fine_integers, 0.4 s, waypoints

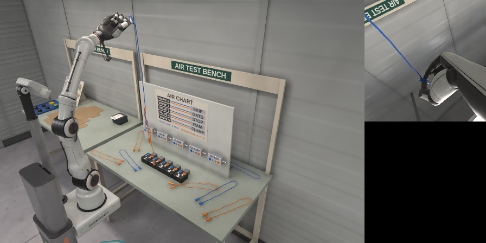R 505 -19 1928, 62 -63 48, 71 70 0, 0, tips 26 51 155, 27 79 157, 9 65 89, -14 62 79, -31 60 72. Base. Camera -444 -1140 2063, 68 57 -46, 63 -77 -2
50507,-1935,192850,4251,10155,-7168,0,2563,5116,15483,2709,7879,15668,910,6457,8864,-1420,6158,7947,-3139,5963,7224,0,0,0

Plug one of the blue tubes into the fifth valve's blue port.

50493,-1944,192865,4251,10150,-7166,0,2719,7314,14284,2999,5854,14426,911,6455,8873,-1434,6171,7932,-3072,5960,7236,1,9,-1
